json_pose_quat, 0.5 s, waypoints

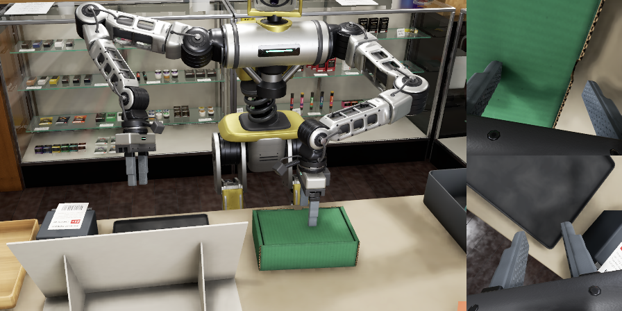R 306 -406 132, 45 -3 -89, 73 -56 39, 36. L 432 13 81, 5 -1 -100, -100 7 -5, 87. Base. Camera 1477 -344 818, -87 14 -47, 15 99 0
{"right": {"position": [0.306, -0.406, 0.132], "rotation": [0.121, 0.859, 0.455, 0.200], "gripper": 0.036}, "left": {"position": [0.432, 0.013, 0.081], "rotation": [0.015, -0.682, 0.731, -0.019], "gripper": 0.087}, "base": [0.000, 0.000, 0.000]}

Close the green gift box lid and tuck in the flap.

{"right": {"position": [0.242, -0.497, 0.119], "rotation": [0.216, 0.766, 0.562, 0.226]}, "left": {"position": [0.431, 0.013, 0.078], "rotation": [0.011, -0.681, 0.732, -0.014], "gripper": 0.086}}
